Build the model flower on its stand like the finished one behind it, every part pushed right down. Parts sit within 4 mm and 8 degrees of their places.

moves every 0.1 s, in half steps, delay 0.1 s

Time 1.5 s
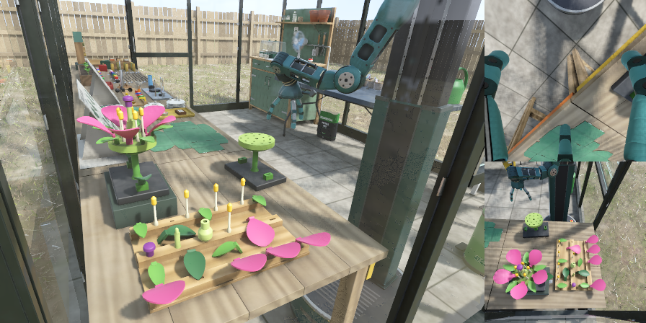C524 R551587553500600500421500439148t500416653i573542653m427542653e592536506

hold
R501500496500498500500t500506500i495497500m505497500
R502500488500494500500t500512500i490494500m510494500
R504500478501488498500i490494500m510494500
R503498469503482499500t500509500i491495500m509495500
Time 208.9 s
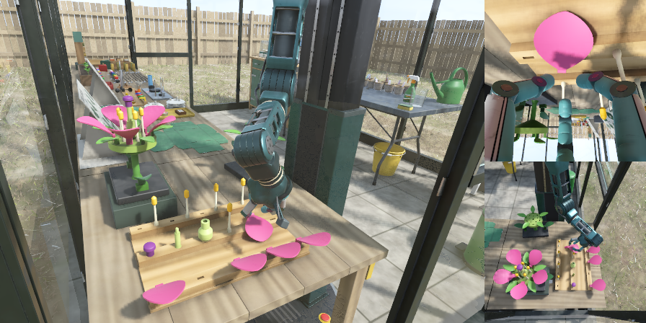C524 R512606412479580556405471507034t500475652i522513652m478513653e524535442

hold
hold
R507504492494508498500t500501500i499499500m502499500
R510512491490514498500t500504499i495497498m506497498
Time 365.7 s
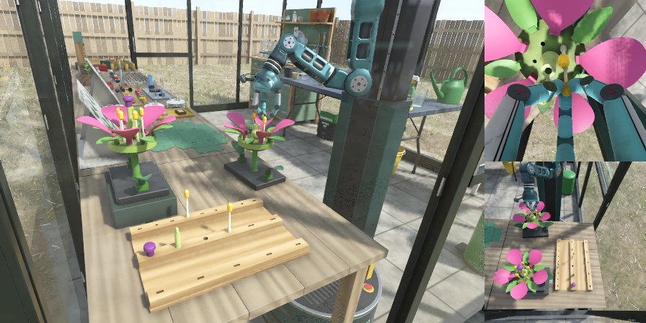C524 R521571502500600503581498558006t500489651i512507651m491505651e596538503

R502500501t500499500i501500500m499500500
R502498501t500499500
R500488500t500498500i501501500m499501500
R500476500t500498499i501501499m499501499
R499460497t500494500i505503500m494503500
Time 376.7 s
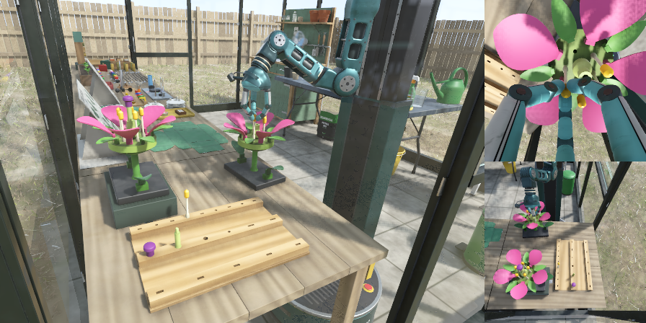C524 R512569491501600501581499558006t500490651i510506652m489506651e586538504

R502518501i471485477
R500518500i471485477
R500520500i471485477
R502520501i471485477
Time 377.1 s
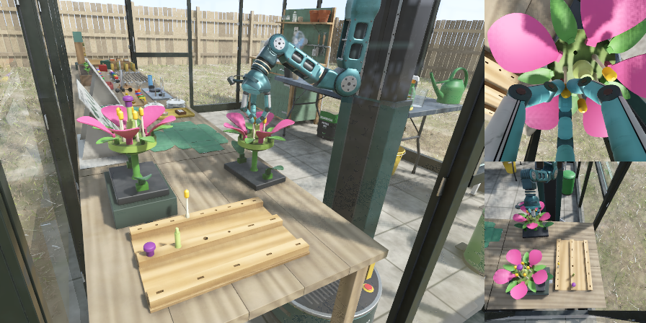C524 R512571491500600501581499558006t500490651i510506651m489506651e587538504

R502522501
R502518501
R502508501
R500500500
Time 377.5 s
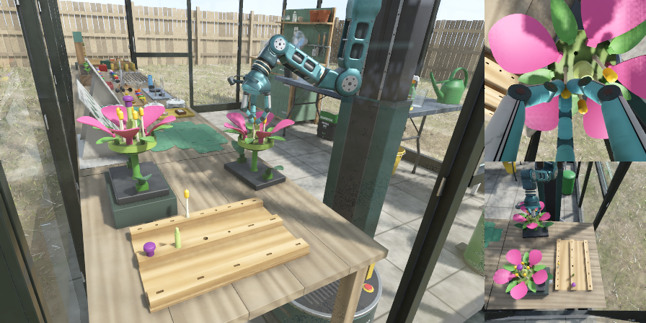C524 R512571491500600500581500558006t500490651i509505651m489506651e587538504

R500498500501502498500
hold
hold
R500500500t500517490i478487484m522487485
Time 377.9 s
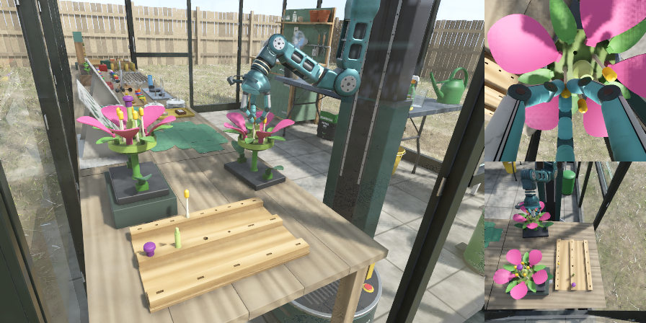C524 R512571491501600501582499557006t500490651i510505651m489506651e587538504

R498500499t500506497i492495496m508495496
Rt500499500i501500500m499500500
R498498499t500499500
R500488500t500498499i501501499m499501499
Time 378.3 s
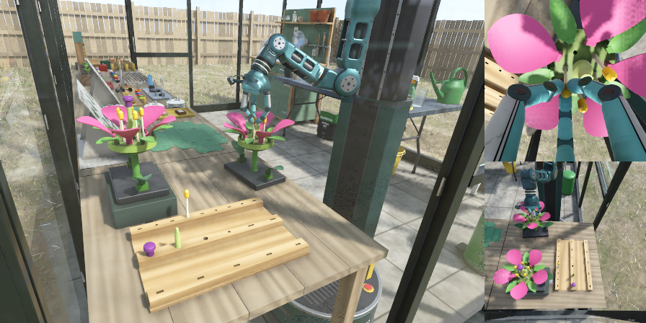C524 R512571491501600501582499557008t500489651i511506652m488507652e586538504

R498476499t500498499i501501499m499501499
R497460497t500494500i505503500m495503500
R494452487500496500500t500492501i507504501m493504501
R481466457500488500500t500493501m495503501
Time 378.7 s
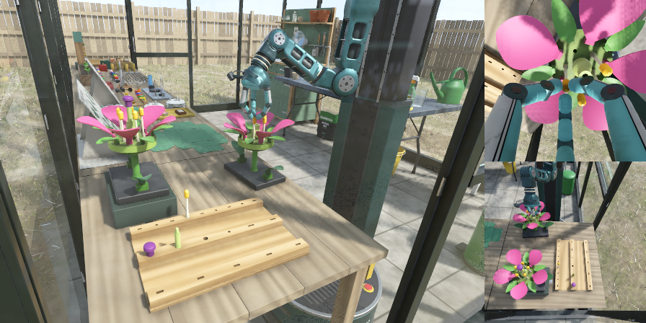C524 R511566491501600501582499557013t500486651i513507651m486508651e584538504

R468488423500480500500t500495501
R461512403500476500500
R460528398500476500500
R460538400500476500500
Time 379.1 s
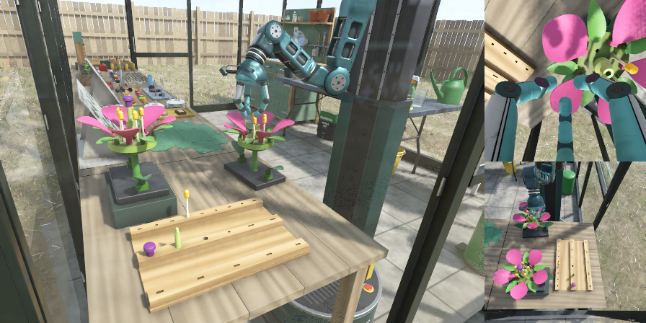C524 R506562478501600501574499567027t500478652i519511652m481511652e575537501

R461544403499476502500
R459550407497476501500
R458554410497474501500
R457556412499476502500
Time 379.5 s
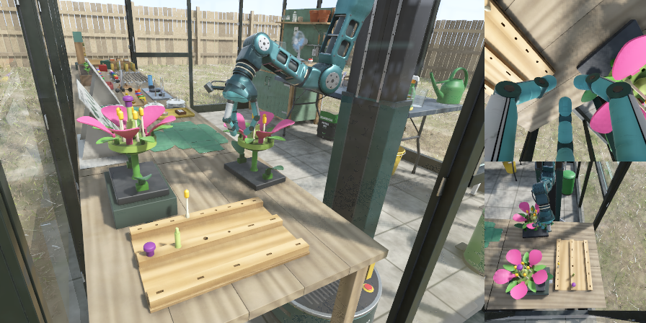C524 R498571457501600502561498579027t500478652i519511653m481511652e565535494

R455556412499476504500
R455556418497478501500
R454552426497480501500
R455544441497484501500
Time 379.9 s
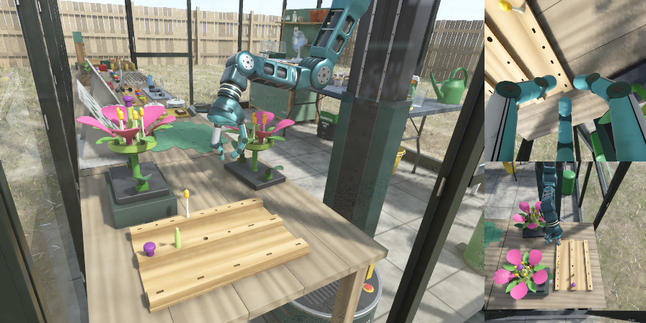C524 R489583438500600502546498589027t500478652i519511653m481511652e554529485

R461534456496488501500
R475520476
hold
hold
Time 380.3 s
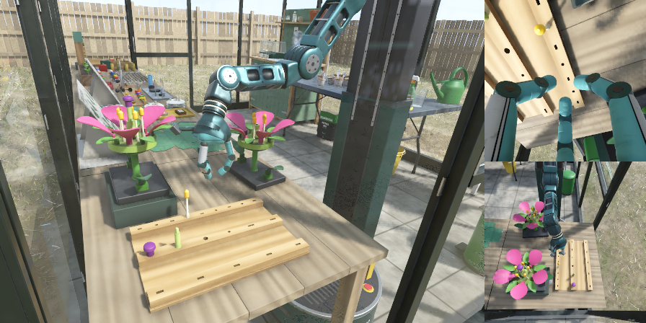C524 R481590428501600501538499592027t500478652i519511653m481511652e544521478

hold
R502500501500500500500
B501500500
B510500500
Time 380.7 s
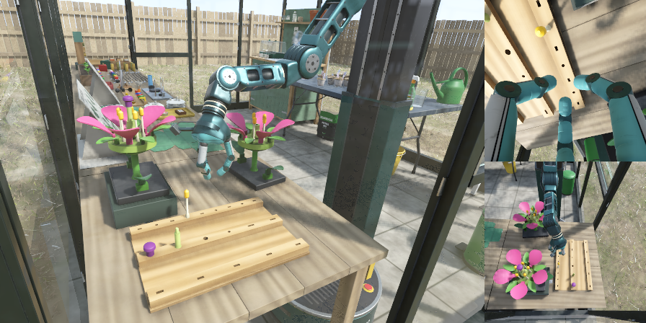C524 R481590428500600500538500592027t500478652i519511653m481511652e544522478

B524500500
B538500500
B542500500
B536500500
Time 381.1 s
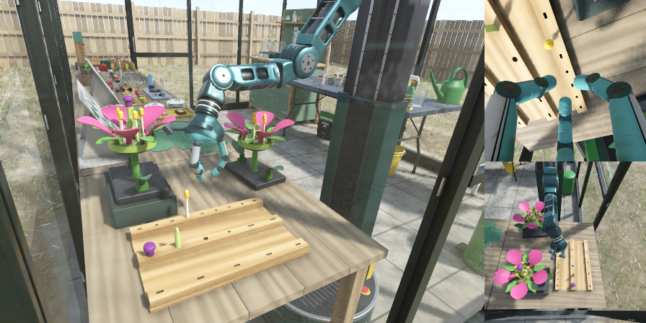C524 R475589424500600500538500592027t500478652i519511653m481511652e537522473

B521500500
hold
hold
hold
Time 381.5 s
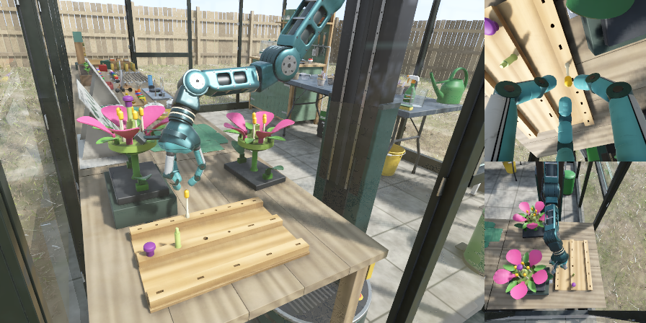C524 R464592416501600501538499592027t500478652i519511653m481511652e528521467

R503496503
hold
hold
hold
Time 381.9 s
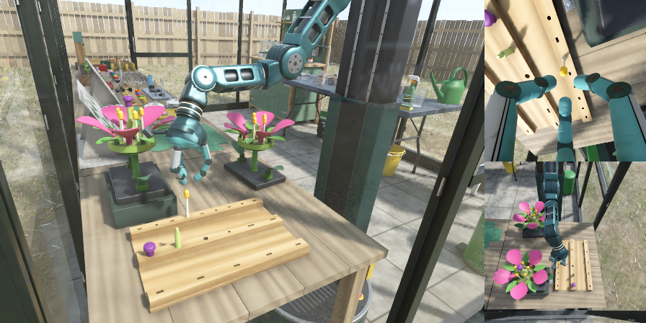C524 R466590418500600500538500592027t500478652i519511653m481511652e529522467

hold
hold
hold
hold
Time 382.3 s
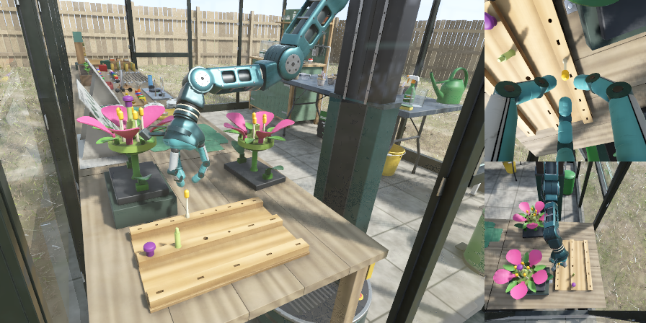C524 R466590418500600500538500592027t500478652i519511653m481511652e528521467

hold
hold
hold
hold
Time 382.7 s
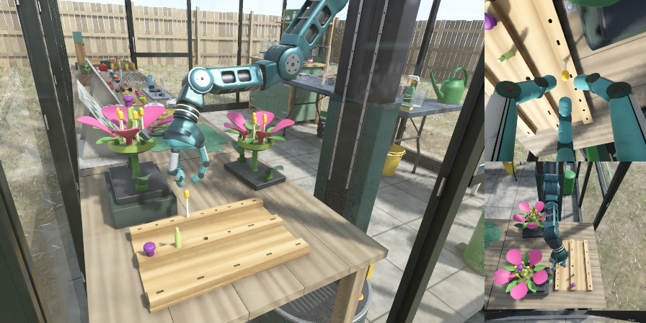C524 R465591418500600500538500592027t500478652i519511653m481511652e528522467

R502524501
R500550500
R498554499
R496538499
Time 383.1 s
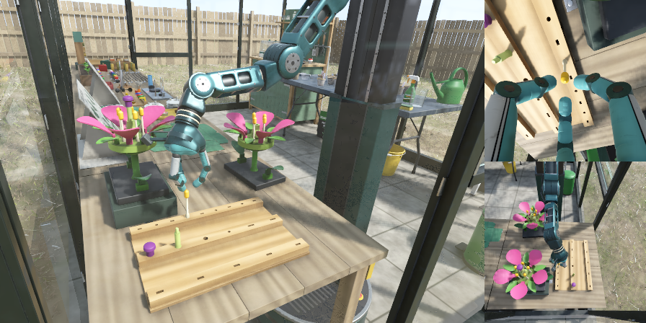C524 R466595418500600500538499592027t500478652i519511653m481511652e527520466

R499520502499500502500
hold
hold
hold
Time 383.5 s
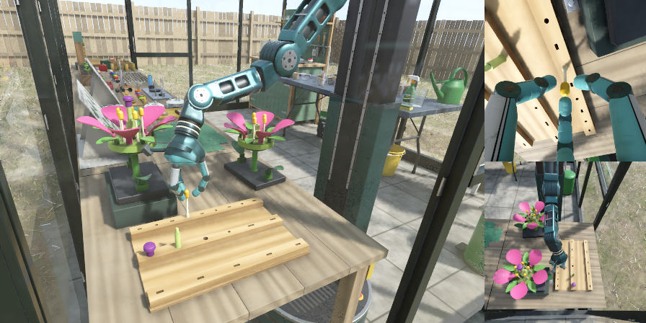C524 R466601418500600500538500592027t500478652i519511653m481511652e526519466

Rt500502500i497499500m501499500
Rt500504500i496497500m503498500
Rt500504500
Rt500504501i495497500m503498501
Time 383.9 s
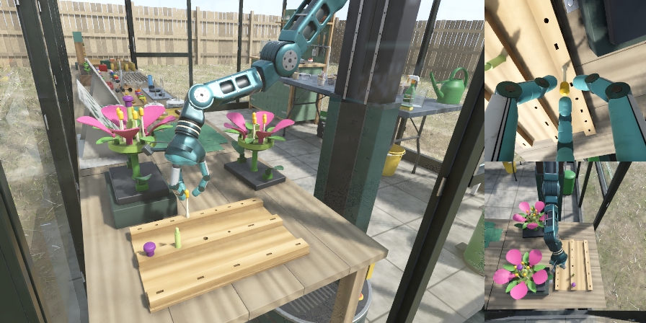C524 R466601418500600500538500592026t500479652i518510653m481511652e526519466

Rt500504501i495497500m503498501
Rt500505500i495497500m504498500
Rt500506500i495497500m505497500
Rt500506500i495497500m505497500
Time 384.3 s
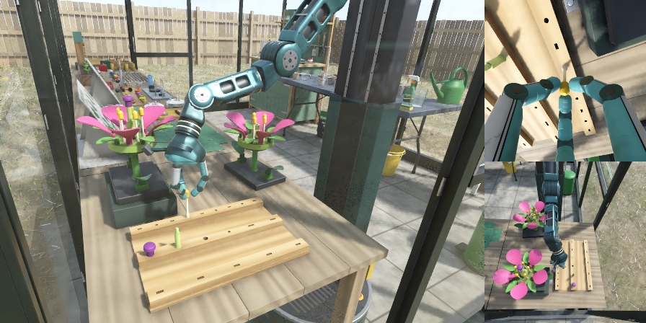C524 R466601418500600500538500592015t500484653i512507653m485509653e526519466

Rt500501499i499499499m501499499
Rt500508495i489494493m511494493
Rt500516490i480488485m520488486
Rt500521487i474485480m526485481
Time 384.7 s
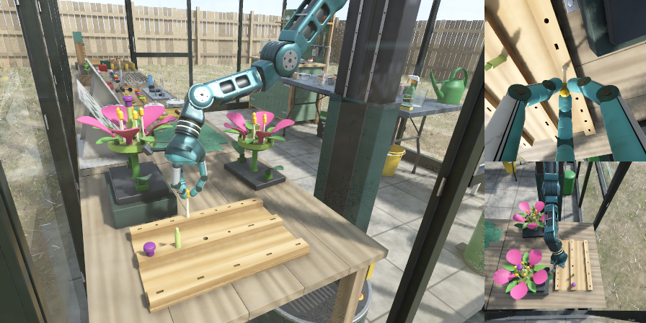C524 R466601418500600500538500592009t500487653i510506653m487507653e526519466

R501498498
R501492498i476486482
R500484500
R500472500
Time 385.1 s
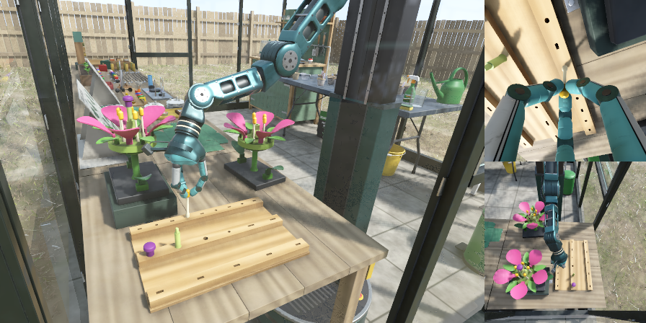C524 R466600418500600500538500592006t500489652i508505651m488507652e526519466

R500462500
R503444503
R509430510499500502500
R521430525499502502500
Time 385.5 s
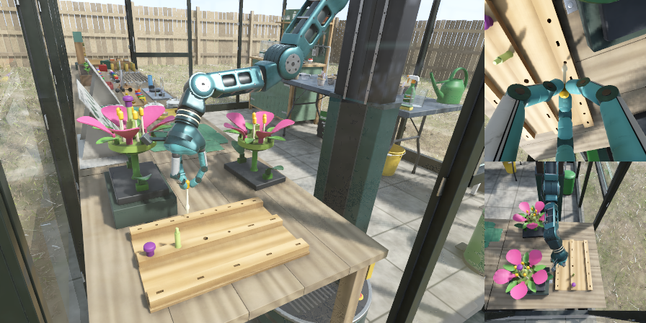C524 R466594418500600500538500592006t500489651i508505651m488507652e529522467

R531436539499504502500
R535438555499506502500
R536438571497508501500
R535440581497510501500
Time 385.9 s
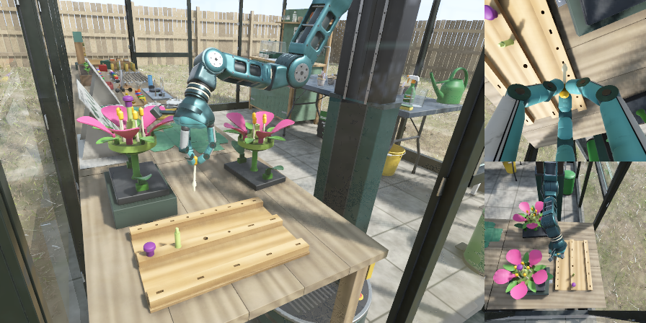C524 R470579424498600499540502592006t500489651i508505651m488507652e537529474

R533440584496512501500
R534442587496512499500
R534444587496512499500
R534444587498512499500
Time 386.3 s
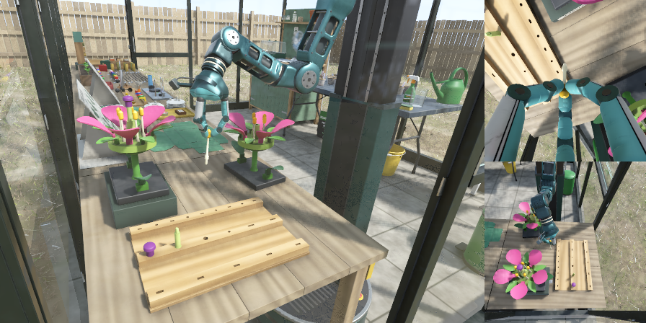C524 R478566441496600496547506588006t500489651i508505651m488507652e546534483

R534444587497512501500
R534444587496512501500
R536446588496512501500
R538452588498512499500
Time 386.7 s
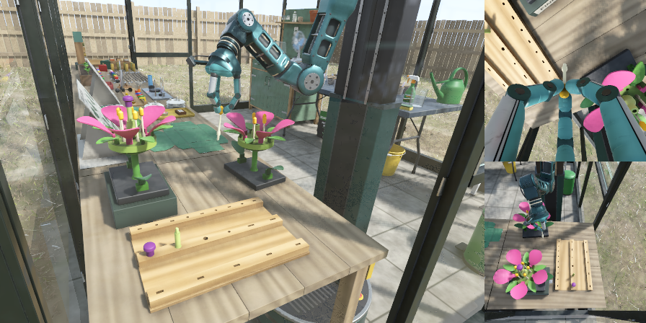C524 R486553461494600493555509583006t500489651i508505651m488507652e551536489

R539460591500514500500
R545474593500514500500
R549488594502514501500
R552506587504514501500
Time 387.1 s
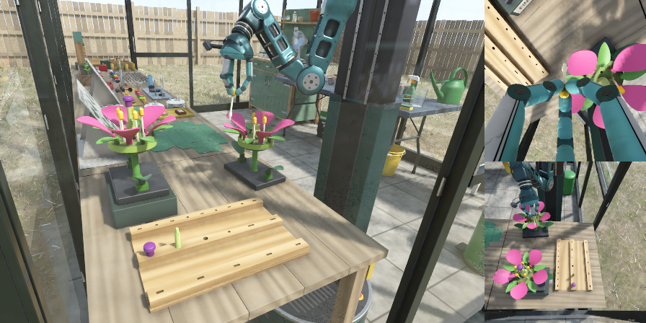C524 R495544480492599492563511577006t500489651i508505651m488507652e555537495

R551518578506514502500
R545524559506510500500
R534520540506508500500
R518512519504504501500
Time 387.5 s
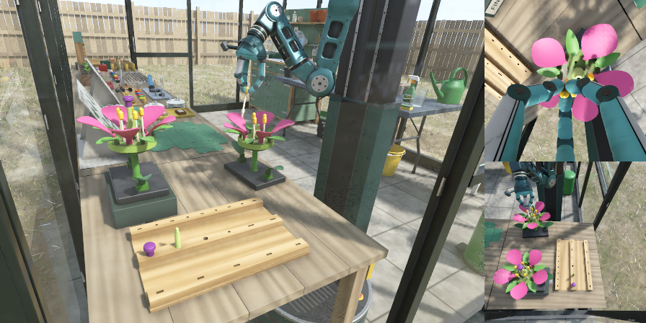C524 R505547496490599495570510571006t500489651i508505651m488507652e566538496

R506506506
hold
hold
R495528502503498492500
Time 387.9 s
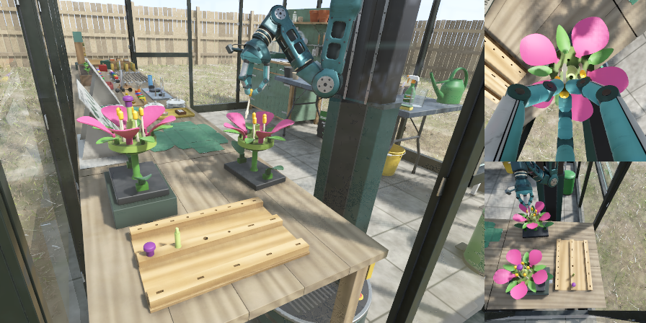C524 R507548499489599497571510570006t500489651i508505651m488507652e570538494

R493554502504494484500
R493564502502494482500
R491560501502494484500
R495550502
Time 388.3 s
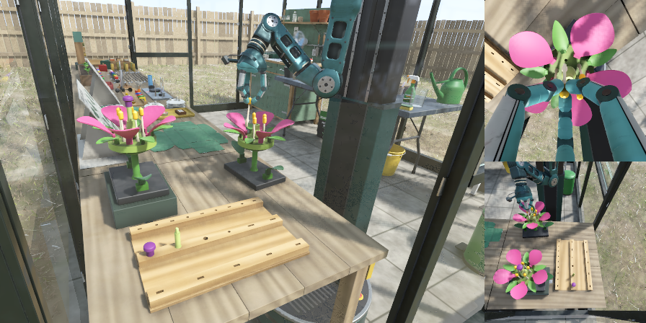C524 R507556499497600498570503572006t500489651i508505651m488507652e570538494

R497534501
R502518501500500500500
hold
Rt500519489i476487483m525484481
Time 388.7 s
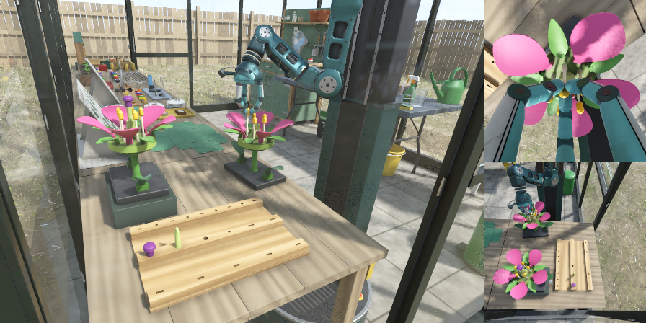C524 R506565500503600499568499573006t500489651i508505651m488507652e571538494

hold
hold
R501502498
R501504496
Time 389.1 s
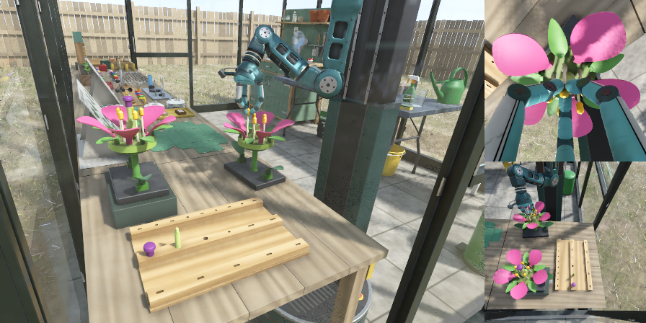C524 R506565500503600499568499573006t500489652i508505652m488507652e571538494

R503506497
R501506498
R500510500
R500512500
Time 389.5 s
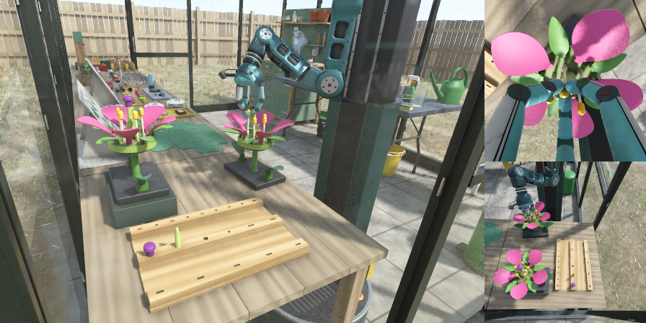C524 R506566499503600499568499573006t500489652i508505652m488507652e572538493

hold
Ri476487483m525484482
Ri476487483m525484482
Ri476487483m525484482
Rt499521487i474486480m527483479
R500508500t499522486i473485478m529482477
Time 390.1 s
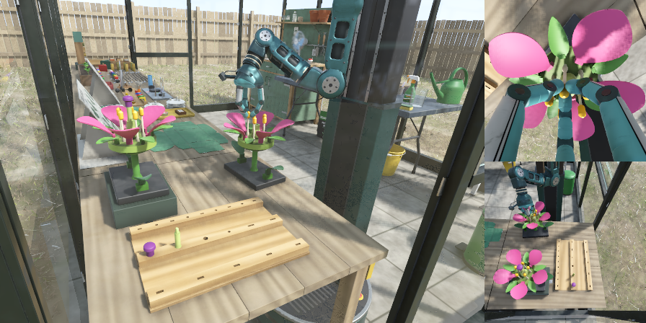C524 R506568499503600499568499573006t500489652i508505652m488507652e573538493

R500512500t499523486i472485478m529482477
R500516500t499523486i472485478m529482477
R500518500t499523486i472485478m529482476
R500518500t499523486i472485478m529482476
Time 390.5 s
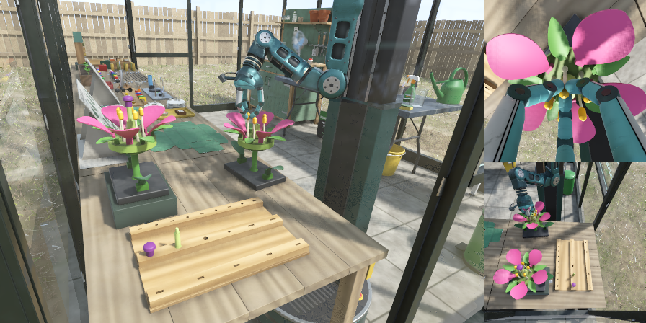C524 R506569499502600499568499573006t500489651i508505651m488507651e574538493

R500518500t499523486i472485478m529482476
R500518500t499523486i472485478m529482477
R502520501t499523486i472485478m528482477
Ri472484477m529483478
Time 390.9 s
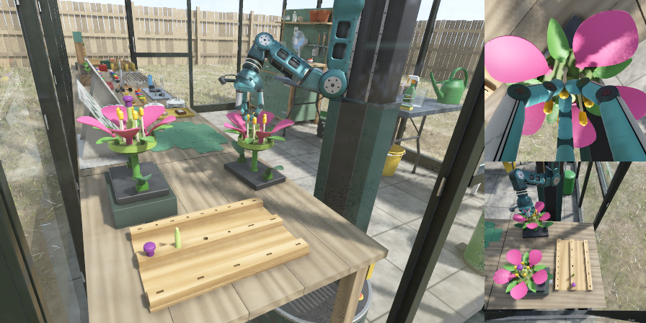C524 R506571499502600499568499573006t500489651i508505651m488507651e574538493

R503518499
R501508498
R500498500
R500498500
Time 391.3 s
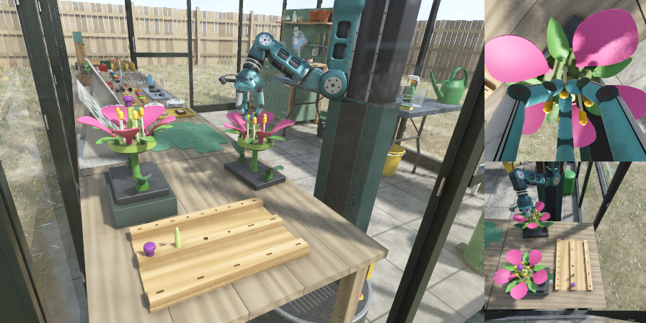C524 R506571499502600499568499573006t500489651i508504651m488507651e574538493

hold
hold
R500500500t500518490i478487484m523487485
R497500501t500506497i492495496m508495496
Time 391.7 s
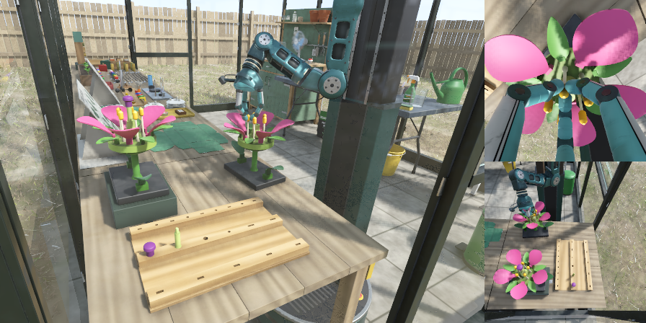C524 R506571499503600499568499573006t500489651i508504651m488507651e574538493

R496500501t500499500i501500500m499500500
R497498501t500499500
R498490499t500498499i501501499m499501499
R500478500t500498499i501501499m499501499
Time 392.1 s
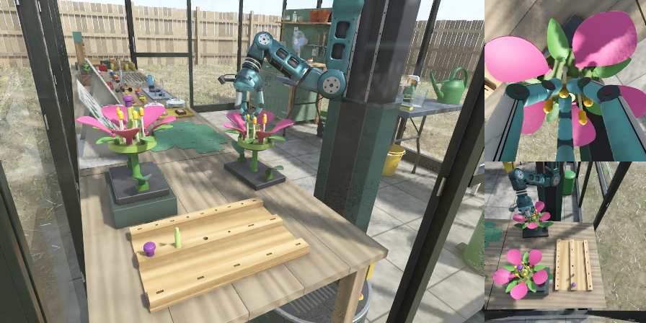C524 R506570499503600499568499573010t500486652i510506652m486508652e574538493

R500462500t500495500i506504500m496503500
R499454496t500493501i509505501m493504501
R491462467500498500500t500494501m495503501
R481476434500496500500
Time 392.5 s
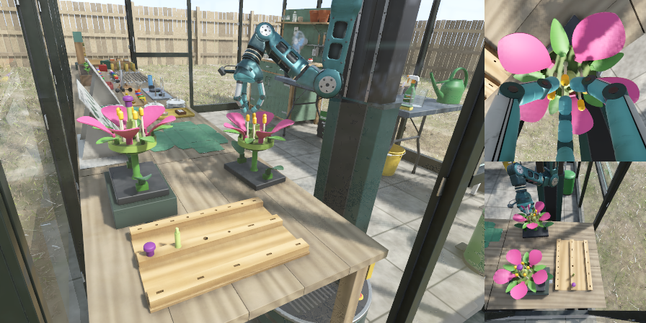C524 R506563499503600499568499573019t500482652i514508652m483510652e571538494

R477494411500494500500t500498500
R476510402500494500500
R477522400498494499500
R477528400497494501500
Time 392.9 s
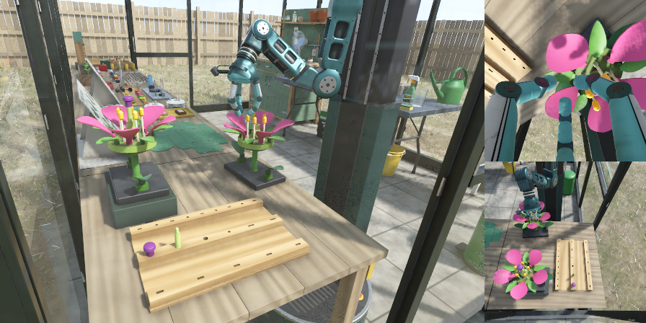C524 R501562480503600500565498576028t500478652i519511652m480511652e568538493

R478532403497494501500
R479536405499494502500
R477540405499494502500
R477544405497494501500
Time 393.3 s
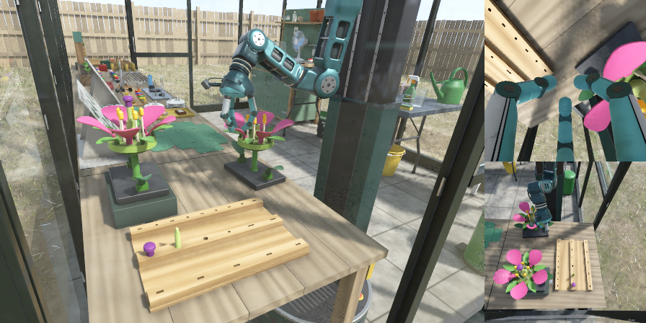C524 R497569459503600500562499579028t500478652i519511652m480511652e564538491

R478546407497496501500
R480546408499496502500
R480546408499496502500
R480546408499496502500
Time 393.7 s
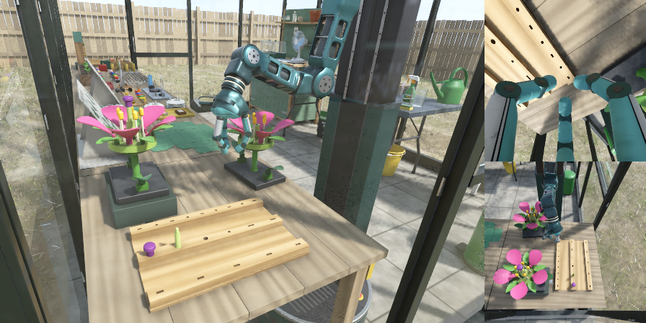C524 R492578439502600500559499581028t500478652i519511652m480511652e558537486

R480546408499496502500
R478546407499494504500
R480546408
R481546410499496502500
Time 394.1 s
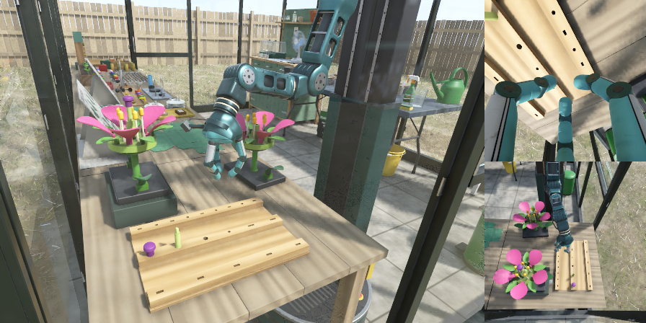C524 R489587422501600500556499583028t500478652i519511652m480511652e550534476

R484540415499496502500
R485534429
R490520458
R497508486
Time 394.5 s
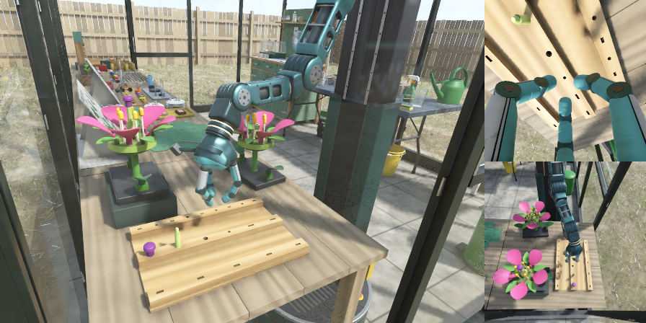C524 R486596403501600501554499584028t500478652i519511652m480511652e542527464

hold
hold
hold
hold
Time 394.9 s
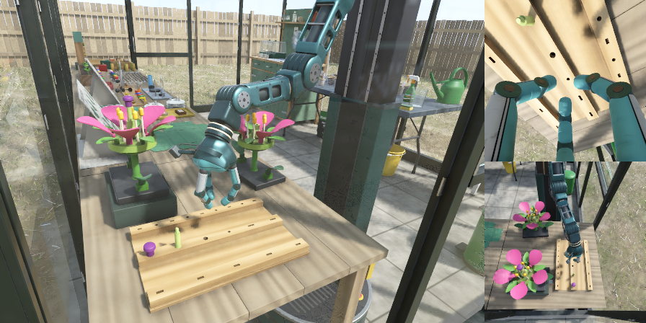C524 R486596402500600500554500584028t500478652i519511652m480511652e541526462

R498502499
hold
R497500501
hold
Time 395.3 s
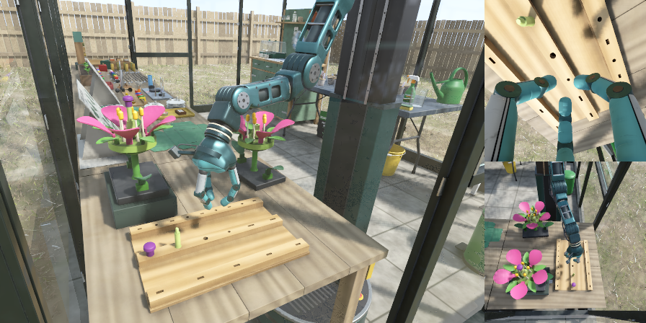C524 R485596402500600500554500584028t500478652i519511652m480511652e541526462

hold
hold
B504500500
B517500500
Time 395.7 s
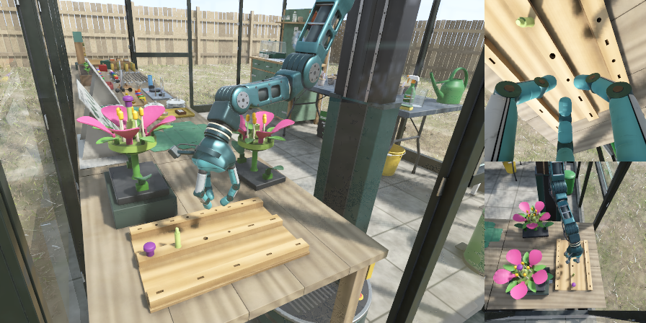C524 R485596402500600500554500584028t500478652i519511652m480511652e541526462

B533500500
B545500501
B549500501
B545500501
